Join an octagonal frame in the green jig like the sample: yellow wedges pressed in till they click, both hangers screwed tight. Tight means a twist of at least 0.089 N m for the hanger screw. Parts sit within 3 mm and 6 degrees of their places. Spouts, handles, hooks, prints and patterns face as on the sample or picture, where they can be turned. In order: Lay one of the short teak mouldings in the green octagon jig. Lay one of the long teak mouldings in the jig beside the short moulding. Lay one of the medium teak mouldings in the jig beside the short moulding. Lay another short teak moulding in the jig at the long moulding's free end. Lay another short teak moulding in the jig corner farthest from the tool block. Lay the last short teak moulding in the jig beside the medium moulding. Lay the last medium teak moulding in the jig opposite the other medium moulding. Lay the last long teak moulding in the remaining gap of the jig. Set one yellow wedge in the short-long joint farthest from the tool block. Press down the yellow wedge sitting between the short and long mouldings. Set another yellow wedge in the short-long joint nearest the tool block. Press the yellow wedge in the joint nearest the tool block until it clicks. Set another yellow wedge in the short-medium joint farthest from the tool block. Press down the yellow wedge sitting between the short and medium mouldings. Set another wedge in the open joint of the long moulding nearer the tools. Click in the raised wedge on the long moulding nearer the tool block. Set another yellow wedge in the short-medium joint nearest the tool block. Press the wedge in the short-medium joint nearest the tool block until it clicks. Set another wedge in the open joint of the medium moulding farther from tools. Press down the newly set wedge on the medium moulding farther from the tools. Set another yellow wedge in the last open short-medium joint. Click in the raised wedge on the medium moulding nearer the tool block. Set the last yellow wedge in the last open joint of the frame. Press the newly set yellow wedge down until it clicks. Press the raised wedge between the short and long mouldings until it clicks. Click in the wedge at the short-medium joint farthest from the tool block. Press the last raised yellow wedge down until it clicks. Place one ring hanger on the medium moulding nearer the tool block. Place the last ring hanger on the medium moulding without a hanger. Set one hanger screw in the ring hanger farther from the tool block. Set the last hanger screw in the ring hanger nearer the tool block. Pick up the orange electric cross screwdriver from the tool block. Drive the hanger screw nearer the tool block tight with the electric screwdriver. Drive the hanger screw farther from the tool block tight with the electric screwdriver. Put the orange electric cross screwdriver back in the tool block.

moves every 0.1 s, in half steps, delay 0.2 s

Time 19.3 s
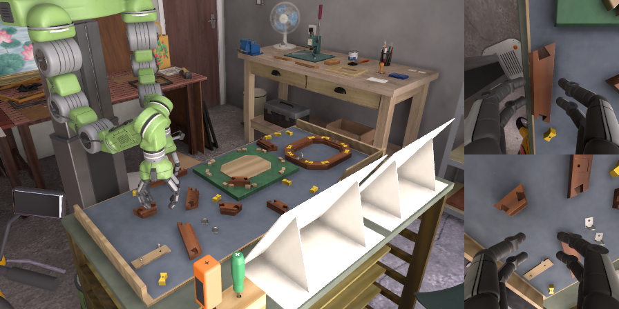C528 R443661487500600500600500502050t518467646i518533646m482533646r482467646e388626533 L435676559500600500562500422052t518534647i518466647m482466647r482534647e412625631

hold
hold
hold
L498502501t500494500i500506500m500506500r500494500
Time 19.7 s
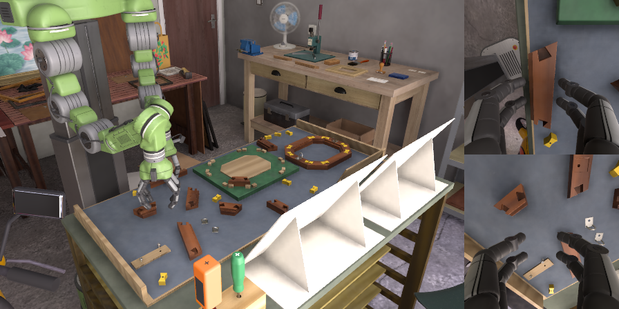C528 R443661487500600500600500502050t518467646i518533646m482533646r482467646e388626533 L435679559500600500562500422052t518534647i518466647m482466647r482534647e411627631

L498506499501500502500t500489500i500511500m500511500r500489500
Lt500496499i500506499m500506499r500494499
Lt500499500i500501500m500501500r500499500
Lt500497499i500503499m500503499r500497499
Lt500491498i500512497m500512497r500488497
